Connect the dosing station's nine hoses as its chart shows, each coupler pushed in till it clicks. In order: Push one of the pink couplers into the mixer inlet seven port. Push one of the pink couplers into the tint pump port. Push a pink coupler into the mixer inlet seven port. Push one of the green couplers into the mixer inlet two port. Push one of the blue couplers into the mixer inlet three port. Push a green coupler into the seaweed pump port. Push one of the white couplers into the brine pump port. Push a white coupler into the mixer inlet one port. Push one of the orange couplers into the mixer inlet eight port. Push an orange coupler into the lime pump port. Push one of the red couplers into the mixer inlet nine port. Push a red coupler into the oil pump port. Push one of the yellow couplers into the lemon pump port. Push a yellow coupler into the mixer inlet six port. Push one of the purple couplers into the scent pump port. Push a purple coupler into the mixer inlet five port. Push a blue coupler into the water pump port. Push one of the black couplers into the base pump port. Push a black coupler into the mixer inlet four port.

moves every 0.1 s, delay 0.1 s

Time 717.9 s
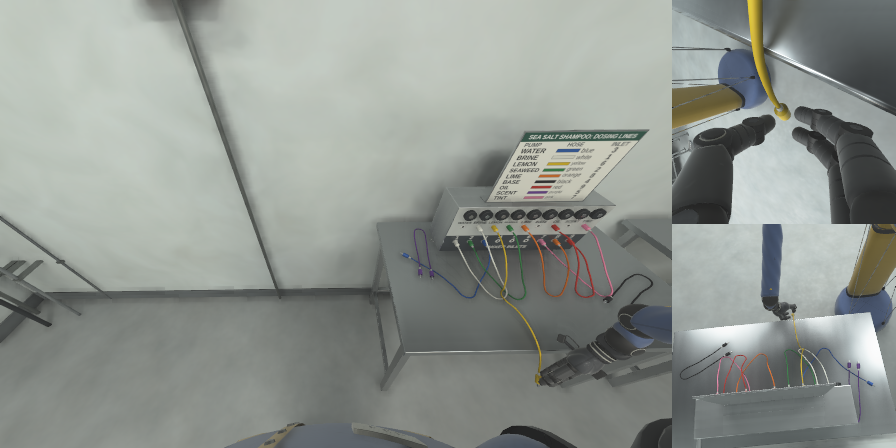C543 R687738300456588483583547528023t500477676i515523678m485522679e694570255

R496500502
R497499500
hold
hold
Rt500504500i500495500m500495500
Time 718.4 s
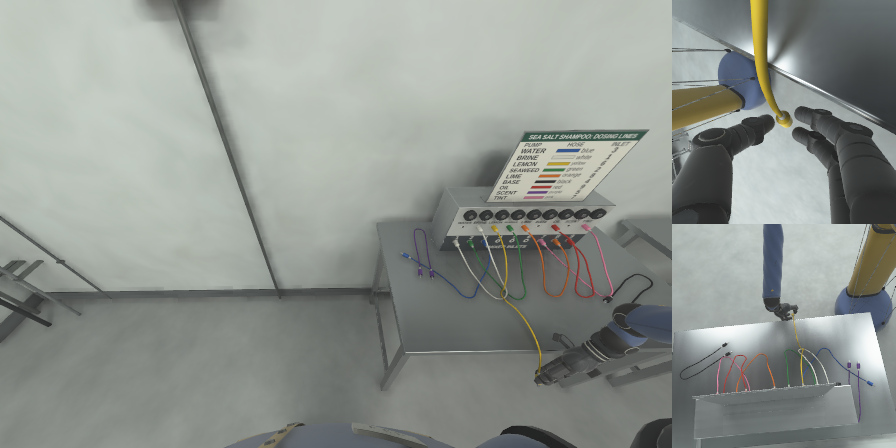C543 R685739301456588483583547528024t500476676i515523678m485522679e693570256

Rt500505500m500494500
Ri500494499m500494499
Rt500505500i500494499m500494499
Rt500505500i500495500m500494500
Rt500499500i500501500
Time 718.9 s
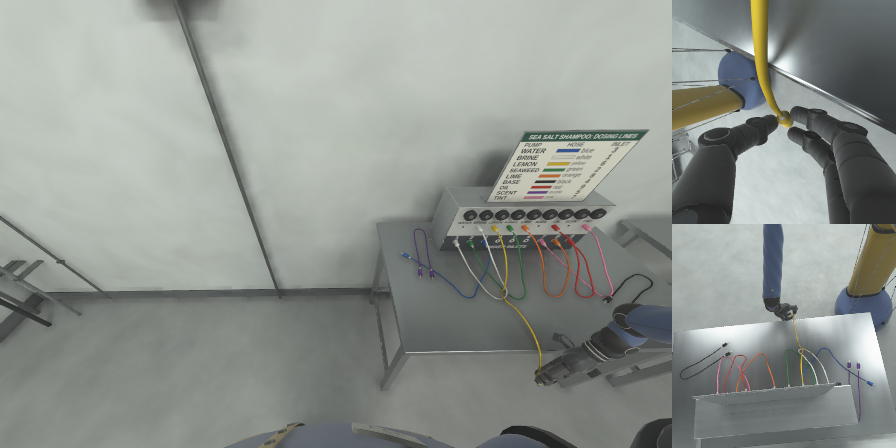C543 R685738301456588483583547528011t500481677i515517678m485515678e693570256

Rt500499500i500501500m500495500
Rm500494500
Rt500507498i500495498m500496498
Rt500515494i500488496m500492495
Rm500493496
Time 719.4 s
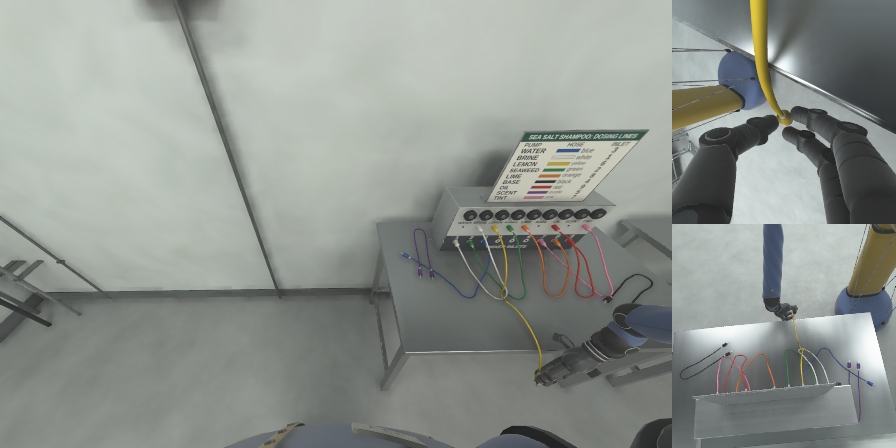C543 R685738301456588483583547528007t500483676i515517678m485508677e693570256

Rt500508497i500490497m500497499
Ri500488496
Rt500508497i500486495m500499500
Rt500509496m500498499
Rt500511496i500485495m500497499
hold
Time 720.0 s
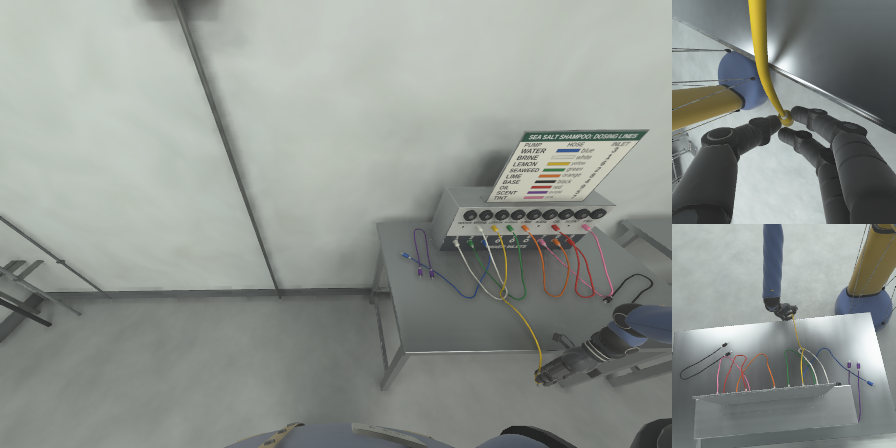C543 R685738301456588483583547528002t500485676i515518678m485502675e694570256

Rt500511495i500484494m500498499
Rt500512495i500483493m500497499
Ri500482493
Rt500513495m500497499
Ri500481493
R499498498t500514494m500497498
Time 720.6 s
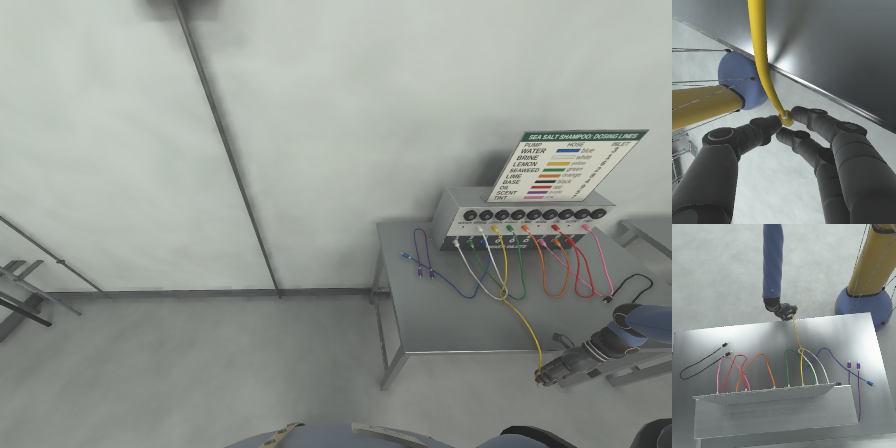C543 R685738301456588483583547528000t500486676i515518679m485500674e693570256

Ri500480492m500496498
Rt500515494i500479492
Rt500515493i500479491m500496498
Rt500516493i500478491m500496498
Rm500495498
Rt500517492i500477490
R500495499499498499500i500476490m500495497
R502488498499494497500t500518492m500494497
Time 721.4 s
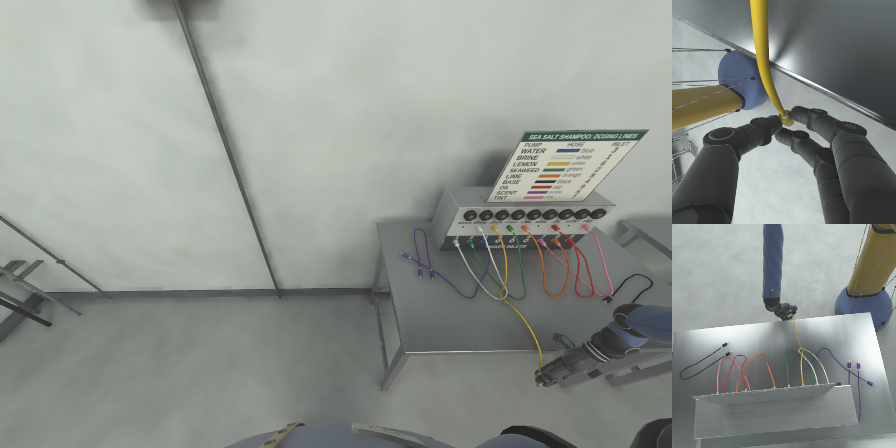C543 R686738300456588483583547528000t500487676i515518679m485499674e694570256

R504480497498489495500t500519491i500475489m500493496
R506474496498485494500t500520491i500474489
R506472497497483494500t500522489i500472487m500491495
R508473498497482493500
R509475501497482492500
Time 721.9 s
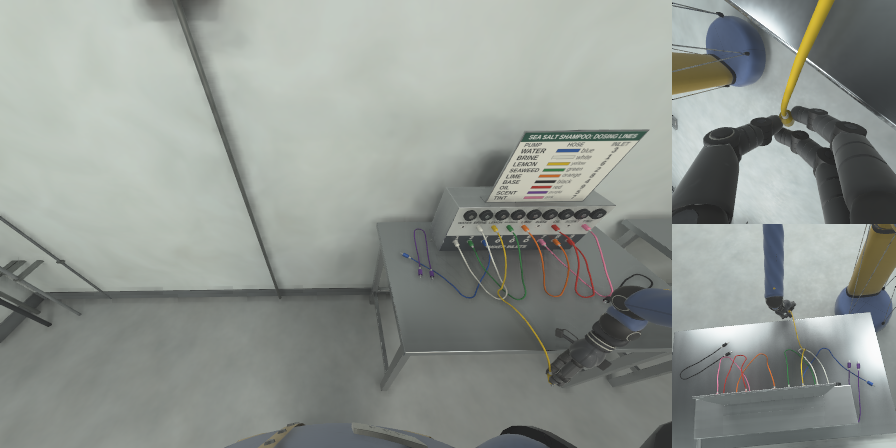C543 R689727299470591471579540547000t500487676i515518679m485498673e694566253

R510477502498482492500
R510479503498482492500
R510480503498482492500
R511480504499482492500
R511481504500482492500
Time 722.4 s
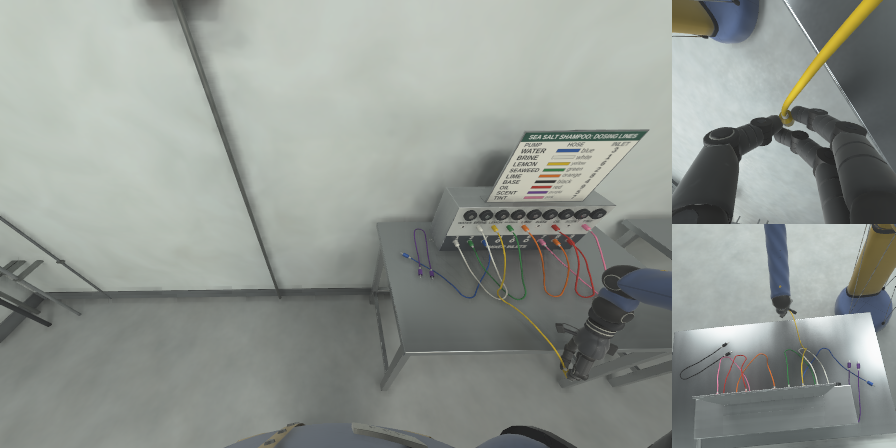C543 R696716300495593463565531570000t500487676i515518679m485498673e695563252

R511482505501482493500
R512483506501482493500
R512484507501483492500
R512485508502483492500
R513485509503482492500
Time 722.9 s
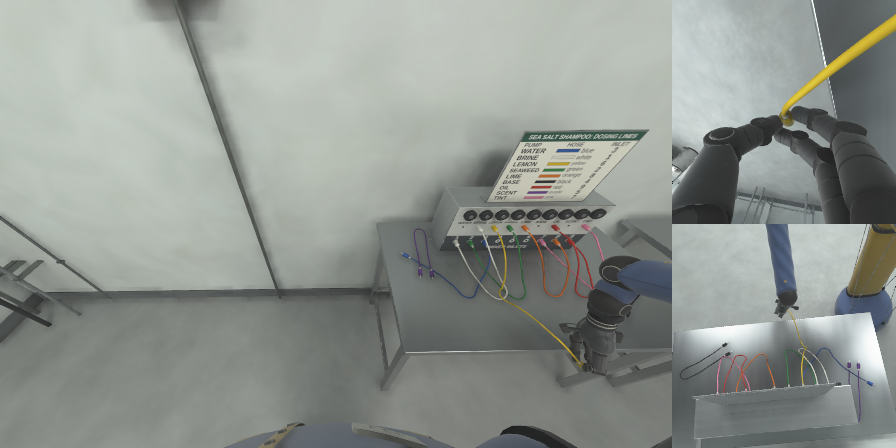C543 R703708304519593467542522588000t500487676i515518679m485498673e695561249

R513486509503482492500
R513487510504482493500
R514487512504483494500
R515488513505483494500
R515489514505482493500
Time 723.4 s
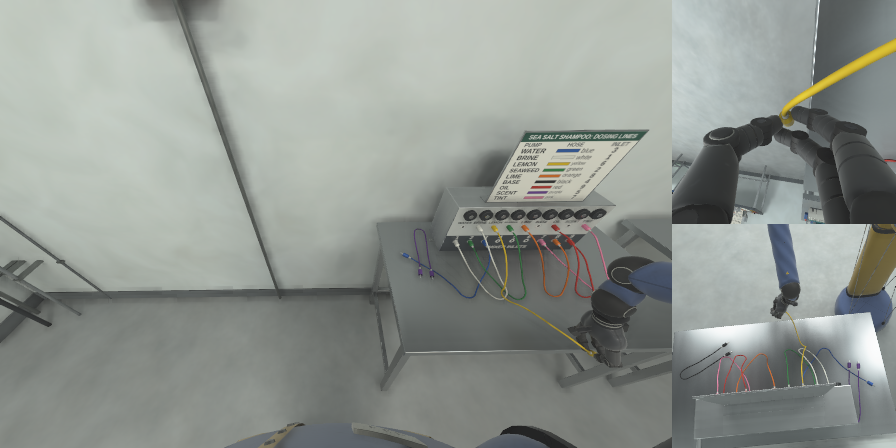C543 R712701311539590483513513598000t500487676i515518679m485498673e696559241

R515490514506482494500t500521490i500471487
R515491515506482495500e499496474
R516491516506482495500e500498472
R515491518507482495500
R514491519508483496500
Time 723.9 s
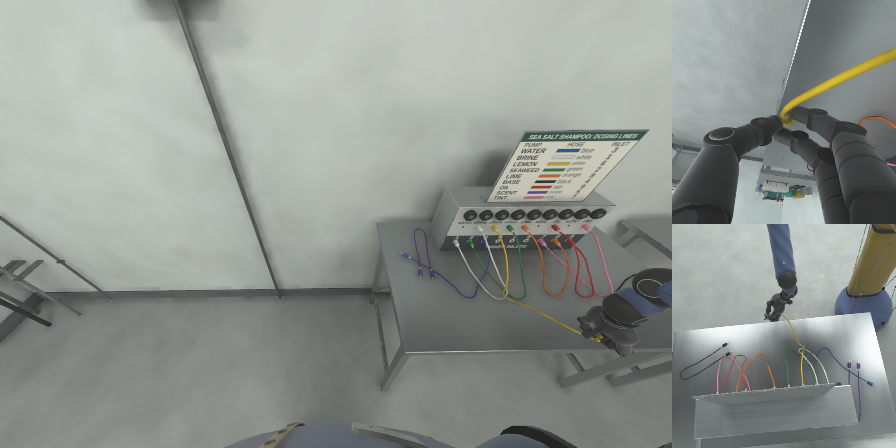C543 R722697321550586506481504598000t500487676i515518679m485497673e696557229

R514491519508482497500
R514492521508482497500
R513491523509482497500
R512491525509482498500i500470486
R512491526509481498500
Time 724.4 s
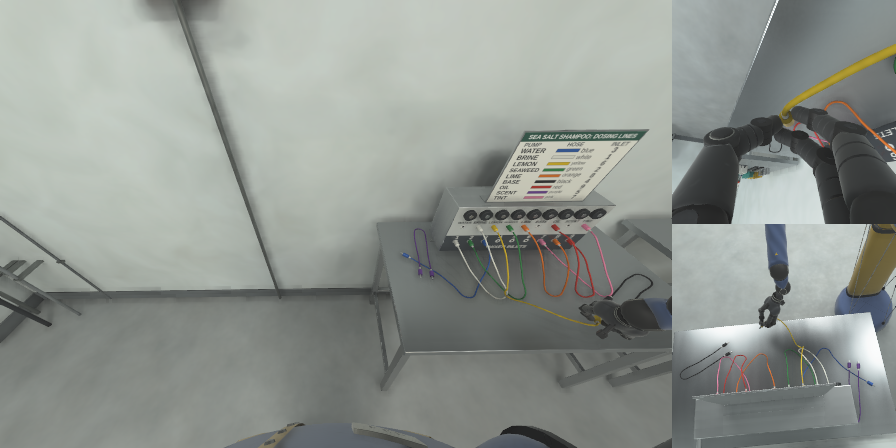C543 R730693334549580533451494587000t500487676i515518679m485497673e695554218

R511491529509481498500e500501494
R510491530509482499500
R510491532509482500500
R509492534509481500500
R508493538509481501500
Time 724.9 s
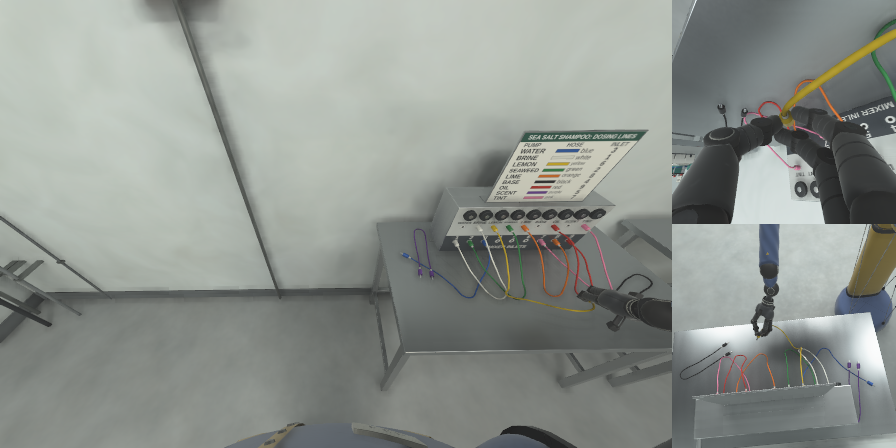C543 R736689351536573558425485565000t500487676i515518679m485497673e695554216

R508495543509482501500
R507497545508484501500
R504499546507486501500
R501502546506488501500
R499504545505490502500
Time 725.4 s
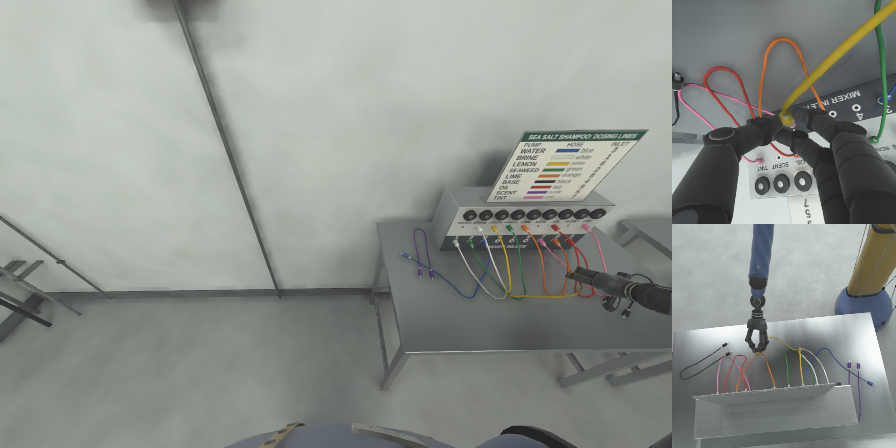C543 R740689378513564576409477535000t500487676i515518679m485497673e696559237

R498506543504492501500
R498506541503493501500
R498507539503495501500e491518553
R498509537502496500500
R497508536502497500500t500520491i500469485
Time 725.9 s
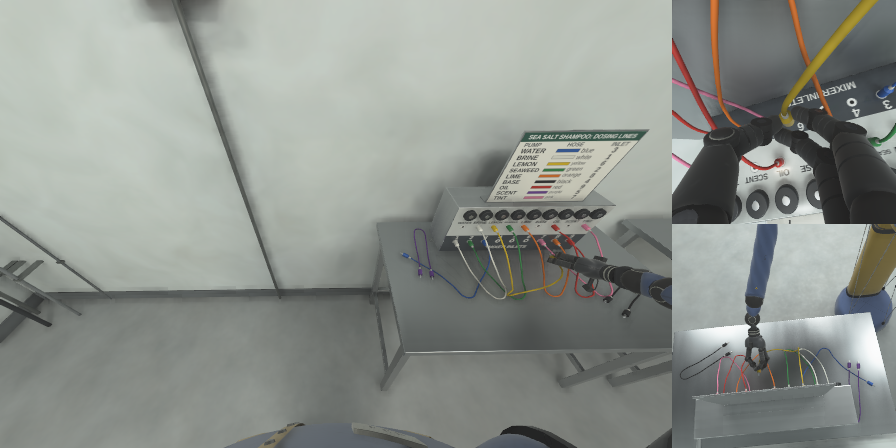C543 R739694401502560580406473522000t500487676i515518679m485497673e693567261

R496511531
R496510528501500500500
R496510526t500524487i500475490
R497509521
R497506516
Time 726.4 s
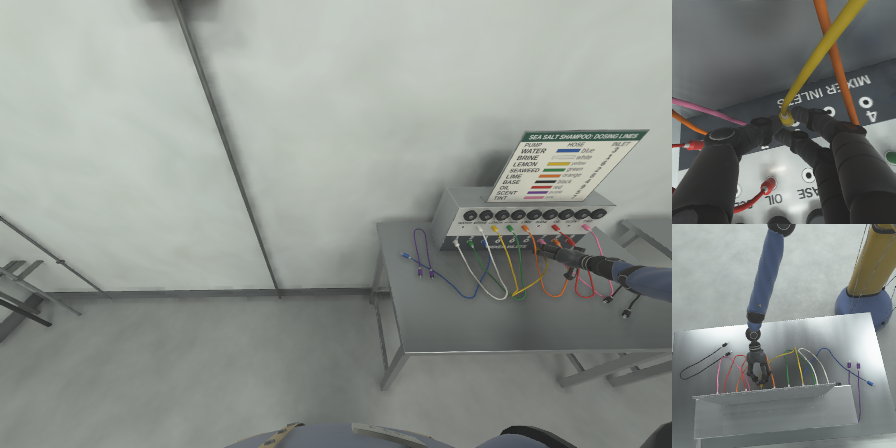C543 R738700416500559581406472520000t500488675i515519679m485497673e687576277

R498503508
R498499502
R499497499
R499497499
hold
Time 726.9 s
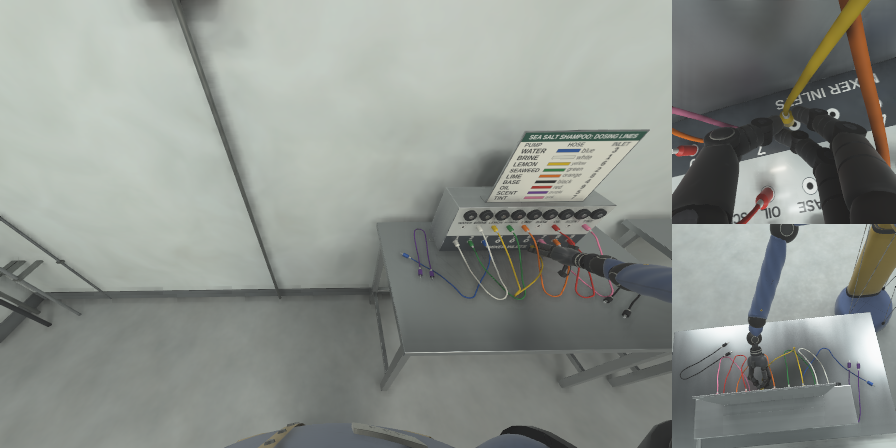C543 R738702419500559581406473520000t500488675i515519680m485497673e686578280

hold
hold
R498497501500499500500
R498497502500498500500
R497497503499498500500
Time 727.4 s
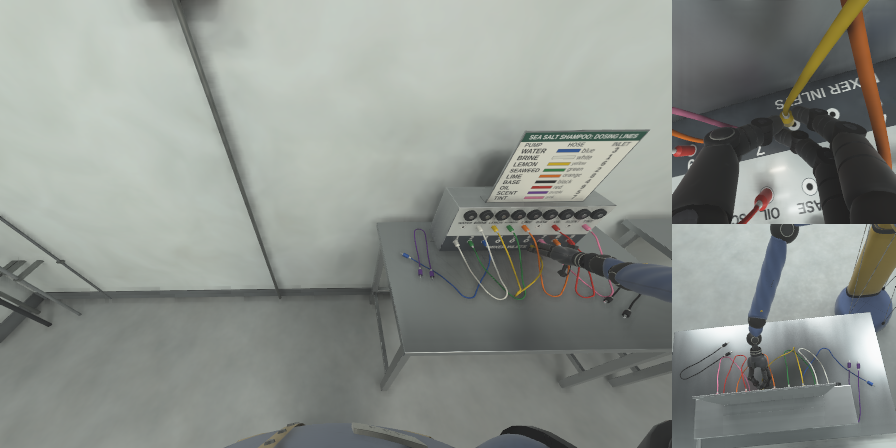C543 R738702420500559581406473519000t500488675i515519680m485497673e686578280

R498497504499498499500
R498496504500498499500e492508517
R497496503500498500500e493510515
R497496504
R498497504499499500500
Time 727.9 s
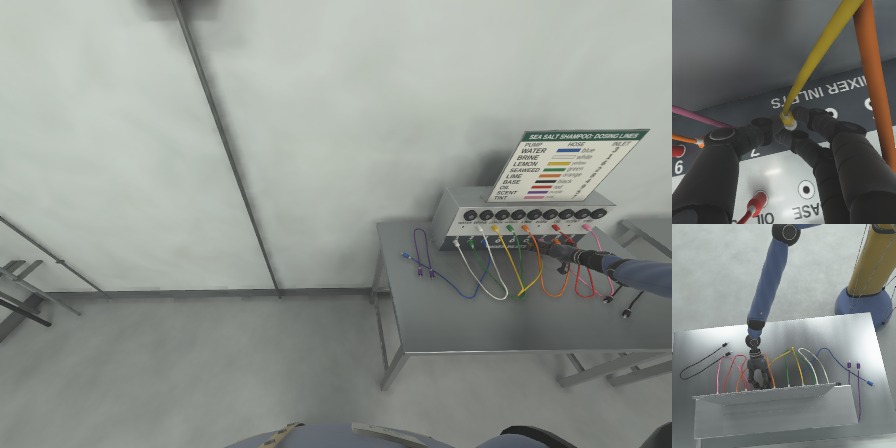C543 R737701422497560580405473516000t500488675i515519680m485497673e684578284

R498497504
R498497504
R499497503
R499497503
R499497503
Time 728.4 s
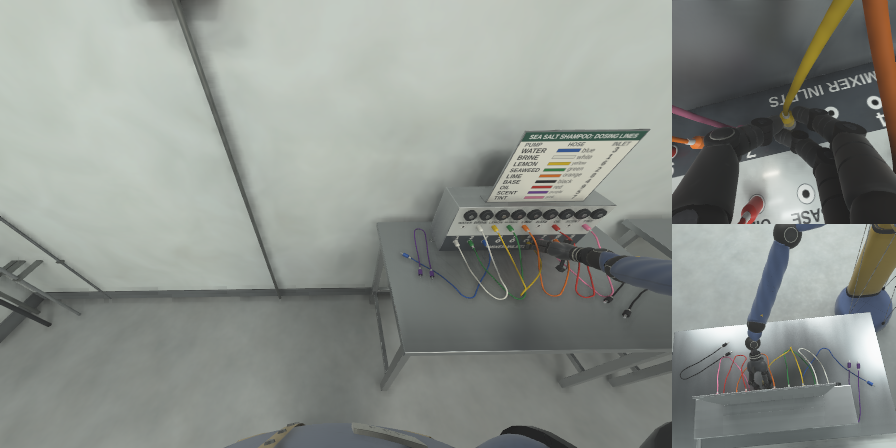C543 R737701425496561579405473516000t500488675i515519680m485497673e683580286

R498497504
R498497504
R498497505
R498497505
R498497505
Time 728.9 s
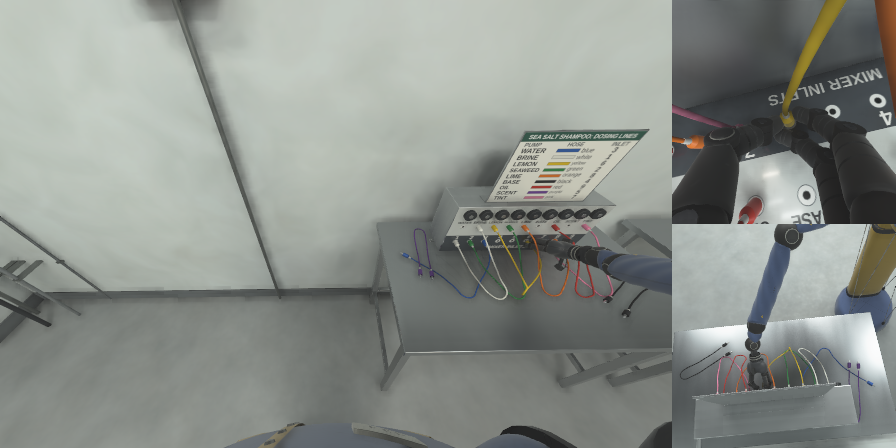C543 R737701427496561579405473515000t500488675i515519680m485497673e682581288

R499497504
R498497504
R498497504
hold
hold
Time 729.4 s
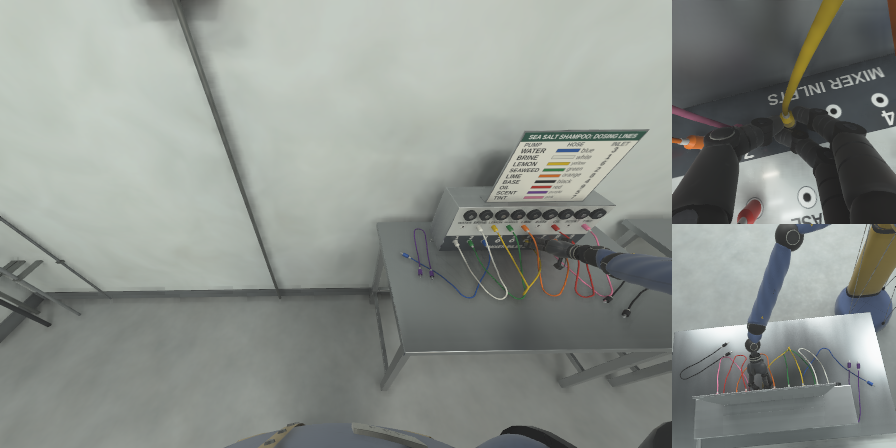C543 R737702428496561579405473516000t500488675i515519679m485497673e682581289

R499497502t500512495i500486495m500496498
R500497500t500500501i500499500m500499500
R500498499t500498500i500501500m500501500
R499498498t500497500i500502500m500503500
R498498497t500497499i500503500m500504500
R497497496501502500500t500493500i500506499m500514502
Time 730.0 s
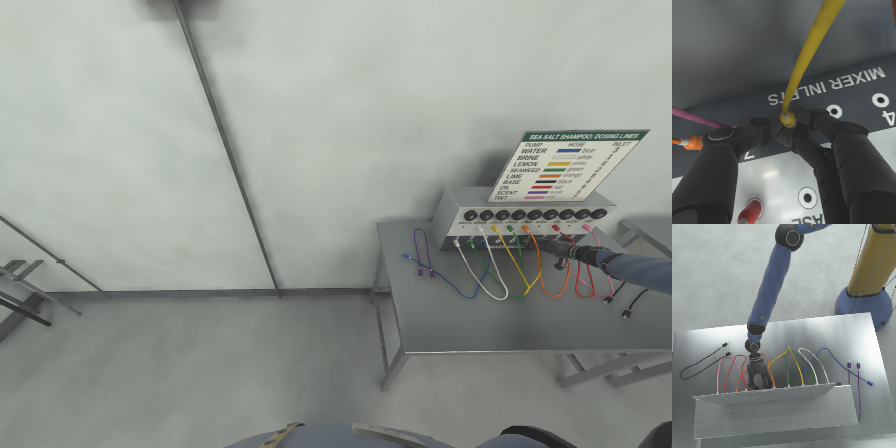C543 R738702427496561579405473515002t500486676i515522680m485499673e682581289

R496496495501504500500t500492501i500504499m500517504
R496496494500504500500t500495501i500499499m500517504
R495497494500504500500i500496499m500516504
R496498495500504500500t500499500
R497497496500503500500m500504500
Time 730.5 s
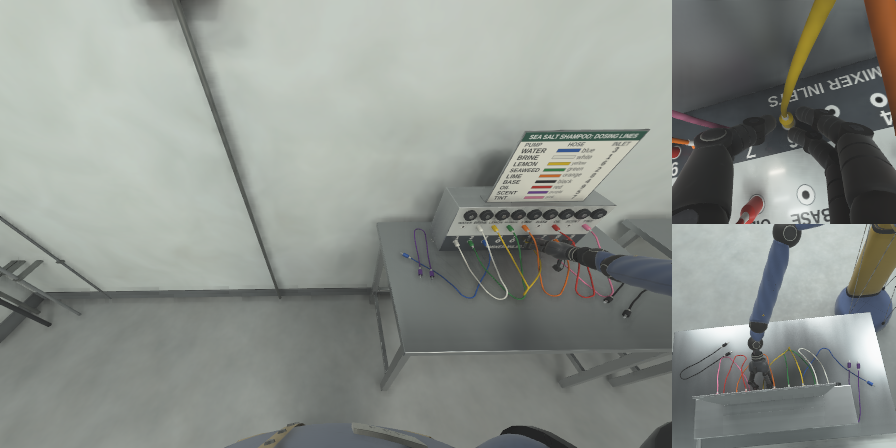C543 R736702425501560580406473521020t500478676i515524679m485519677e684578285

Rm500499500
R498497499
hold
Rt500504501i500494500m500495500
hold
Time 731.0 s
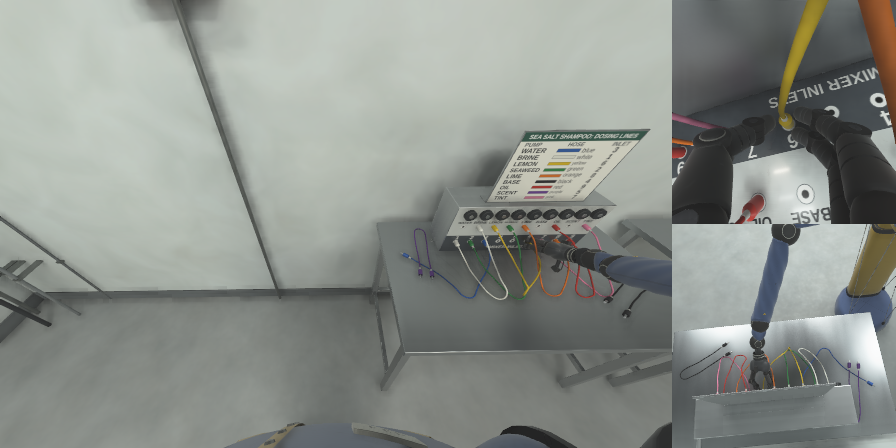C543 R736702424503560580407473524020t500478676i515521678m485520678e685577283

Rt500504500i500494500m500495500
Rt500506500i500494500m500495500
Rt500506500i500494500m500495500
Rt500505500i500494500m500495500
Rt500501500i500494500m500495500
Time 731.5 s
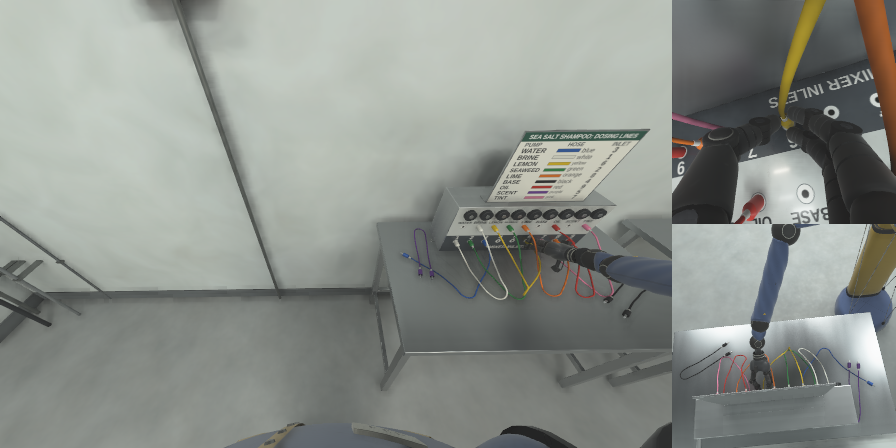C543 R736702424503560580407473523005t500485677i515512679m485514678e685577283

Rt500500499i500493499m500500499
Ri500493499m500500499
Rt500502499i500495499m500499500
Rt500507498i500495498m500495499
Ri500495497
hold
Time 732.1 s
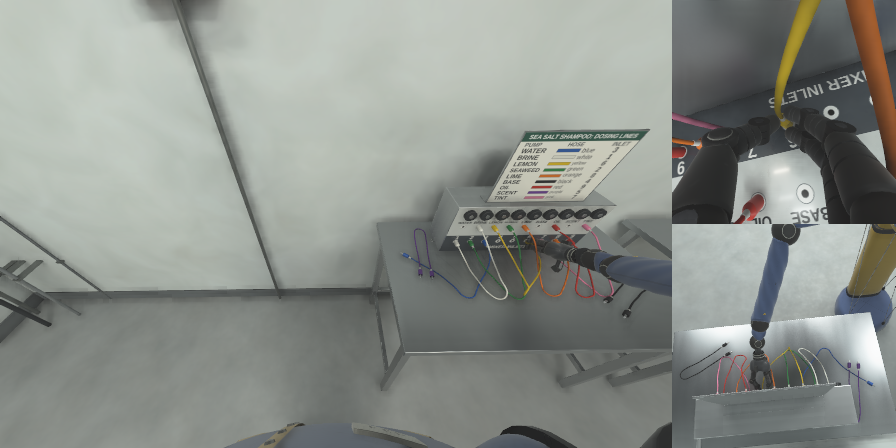C543 R736702424503560580407473523003t500484677i515508679m485512678e685577283

hold
R498498500
R498498503
R499498505
R498498507
R498498508
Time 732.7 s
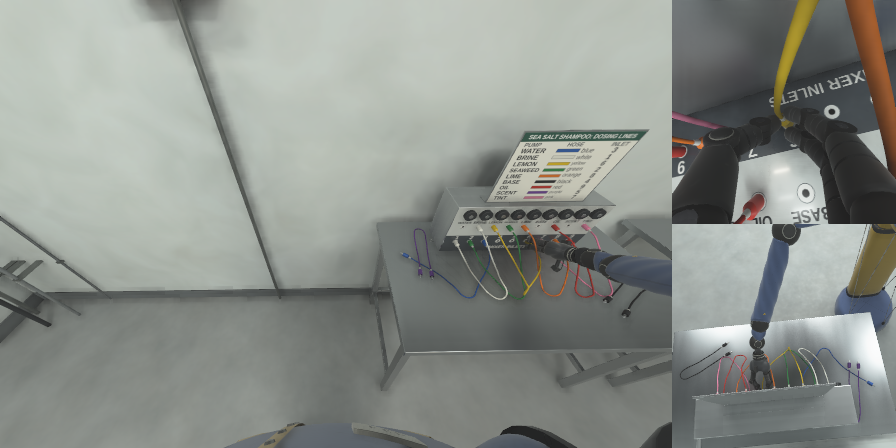C543 R736701425503560580407473523002t500485677i515508678m485512678e685578285

R498498510
R498498511
R498498513t500506498
R498498514
hold
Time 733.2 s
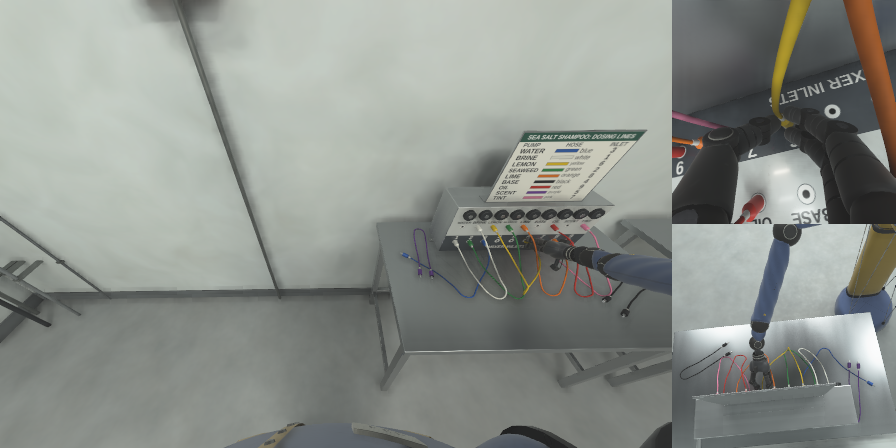C543 R736701427502561579407473523002t500485677i515508678m485512678e684579287

hold
R498499500500500500500
hold
hold
hold
